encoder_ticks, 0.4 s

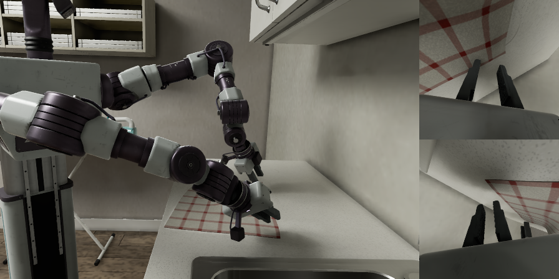R joints 85 -20 -120 45 -9 13 57, 600 348 43, 22 79 -57, -81 -18 -56, 18. L joints -48 125 9 114 -61 -24 150, 398 580 29, 11 56 -82, -24 81 53, 35. Torso joints 745. Camera 920 -232 376, -68 71 -21, 72 69 3
3015,1820,687,2560,1948,2193,2701,18,1501,3475,2152,3340,1349,1780,3755,35,745

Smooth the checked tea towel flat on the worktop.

3029,1826,699,2552,1945,2205,2698,38,1554,3463,2137,3327,1339,1803,3713,35,745
